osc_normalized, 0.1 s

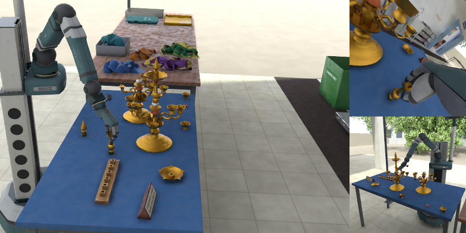R 361 -467 87, 0 0 -100, 52 -85 0, 12, tips 15 31 125, 22 58 126, 4 58 126. Base. Camera 260 -2044 931, 22 88 -42, 97 -22 4

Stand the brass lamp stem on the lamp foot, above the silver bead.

[0.000, 0.000, 0.000, 0.000, 0.000, 0.000, 1.00, 0.005, 0.045, -0.008, -0.005, -0.039, -0.008, 0.000, 0.024, -0.005, 0.000, 0.000, 0.000]
